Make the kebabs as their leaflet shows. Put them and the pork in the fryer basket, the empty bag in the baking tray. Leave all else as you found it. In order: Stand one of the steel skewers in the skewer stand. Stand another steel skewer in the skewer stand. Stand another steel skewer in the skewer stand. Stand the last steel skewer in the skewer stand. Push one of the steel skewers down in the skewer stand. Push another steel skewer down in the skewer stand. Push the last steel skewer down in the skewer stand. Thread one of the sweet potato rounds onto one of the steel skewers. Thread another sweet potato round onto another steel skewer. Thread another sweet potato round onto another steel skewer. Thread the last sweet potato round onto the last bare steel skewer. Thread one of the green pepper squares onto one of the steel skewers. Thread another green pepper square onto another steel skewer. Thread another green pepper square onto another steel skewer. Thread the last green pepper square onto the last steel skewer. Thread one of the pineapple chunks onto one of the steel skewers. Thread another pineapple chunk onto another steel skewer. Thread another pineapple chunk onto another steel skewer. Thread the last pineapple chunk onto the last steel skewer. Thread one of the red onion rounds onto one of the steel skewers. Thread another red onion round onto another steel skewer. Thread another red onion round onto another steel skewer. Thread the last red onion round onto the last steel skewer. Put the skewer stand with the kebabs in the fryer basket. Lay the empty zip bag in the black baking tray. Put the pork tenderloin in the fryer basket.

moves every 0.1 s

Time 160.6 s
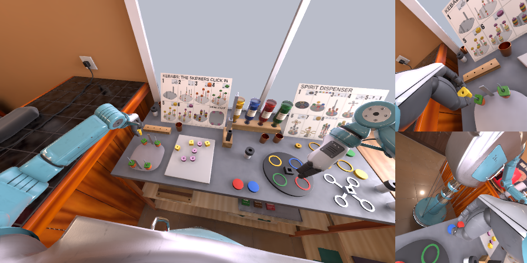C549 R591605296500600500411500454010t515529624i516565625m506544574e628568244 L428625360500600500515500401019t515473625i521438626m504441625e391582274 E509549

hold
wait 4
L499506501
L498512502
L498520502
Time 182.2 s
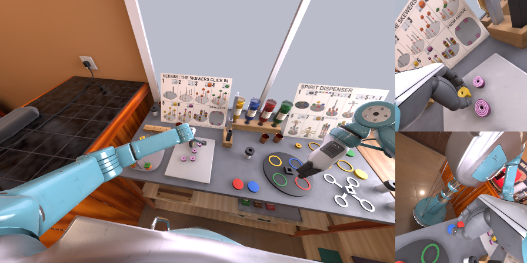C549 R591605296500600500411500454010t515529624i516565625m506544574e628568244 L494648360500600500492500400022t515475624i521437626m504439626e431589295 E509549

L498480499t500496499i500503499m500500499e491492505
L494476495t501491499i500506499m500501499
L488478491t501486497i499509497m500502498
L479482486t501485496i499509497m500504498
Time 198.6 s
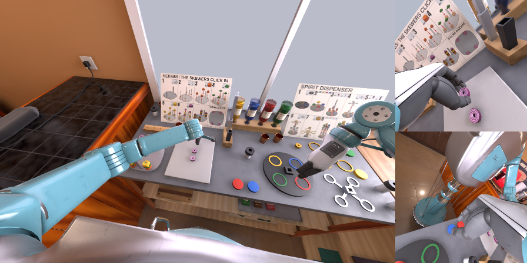C549 R591605296500600500411500454010t515529624i516565625m506544574e628568244 L501639357500600500495500400021t515472624i521436625m504436625e436587298 E509549

L467487487500500500500m500504499e462498495
L458489484t501488497e455497489
L452489481t501487497i500508498e450494485
L450488480t501486497m501504498e449491483
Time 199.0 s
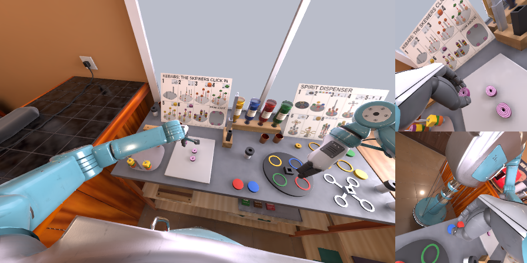C549 R591605296500600500411500454010t515529624i516565625m506544574e628568244 L483634350500600500495500400021t515472624i521436625m504436625e418586294 E509549

L449488480m501505498e449488481
L449488480e450483478
L449488480
L449488480
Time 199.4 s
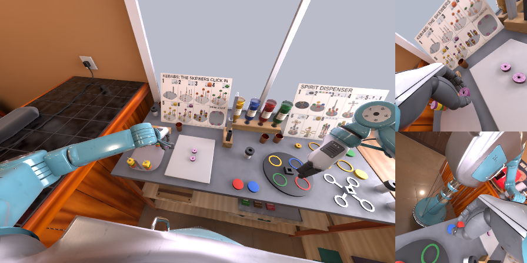C549 R591605296500600500411500454010t515529624i516565625m506544574e628568244 L461629341500600500495500400021t515472624i521436625m504436625e397579284 E509549

L449489480
L449489480
L449490480t501489497i500507498m500504498
L448495480t501490498i500506499
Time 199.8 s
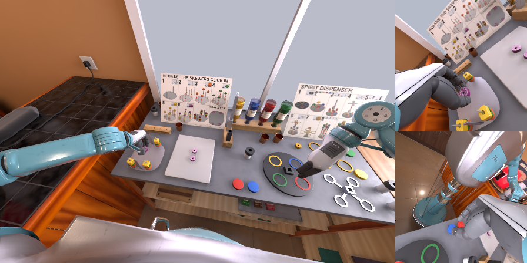C549 R591605296500600500411500454010t515529624i516565625m506544574e628568244 L439624332500600500495500400021t515472624i522436625m504436625e379565271 E509549

L450500480t501491498m500504499
L458502483
L469502488
L483501494
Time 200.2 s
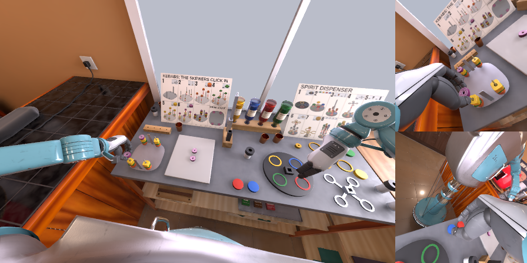C549 R591605296500600500411500454010t515529624i516565625m506544574e628568244 L423625326500600500495500400021t515472625i522436626m504436626e370548260 E509549

L494500498
hold
hold
hold
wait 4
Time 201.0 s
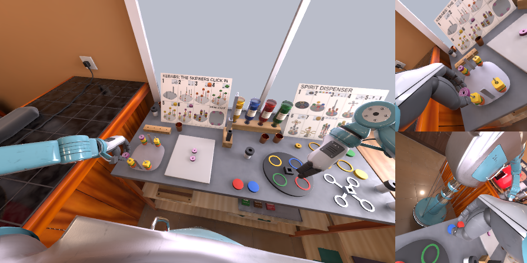C549 R591605296500600500411500454010t515529624i516565625m506544574e628568244 L423625326500600500495500400021t515472625i522436626m504436626e370546259 E509549

L500506501
L499511502
L499514501t502491498i499506498
L500515500
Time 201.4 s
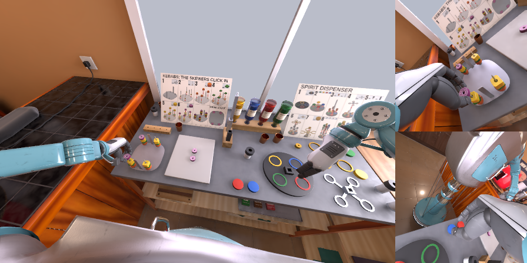C549 R591605296500600500411500454010t515529624i516565625m506544574e628568244 L423629326500600500495500400021t516472625i521436626m504436625e370549259 E509549

L500517500
L500517500
L500511500
hold
